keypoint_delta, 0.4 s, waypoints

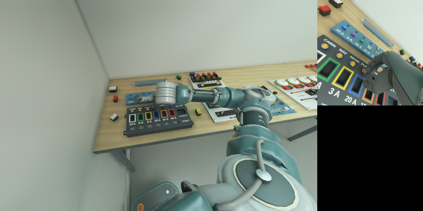R -9 446 375, 0 100 0, -17 0 99, 22, tips 15 28 124, 24 65 125, 6 65 125, -10 40 66, -22 39 60. Base. Camera 515, 0 75 66, 100 0 0

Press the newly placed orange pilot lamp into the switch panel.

R501527500500499494499499503t500500500i500501500m500500500r500500499l500500500
